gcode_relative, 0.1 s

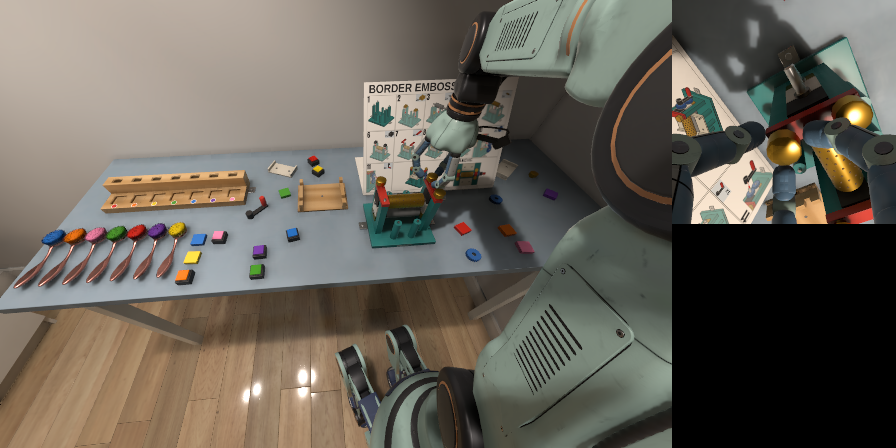R 389 -171 150, 2 1 -100, -28 96 1, 32, tips 0 -24 146, 21 12 146, -21 12 146. Base. Camera 77 185 507, 57 -20 -80, -34 -94 0

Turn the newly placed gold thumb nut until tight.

G91 G1 X0.0 Y0.0 Z0.0 A0.2 B-0.2 C10.5 S27.4
M100 (thumb) 0.0 4.1 0.0
M100 (index) -4.4 -1.7 0.2
M100 (middle) 3.3 -2.2 0.1
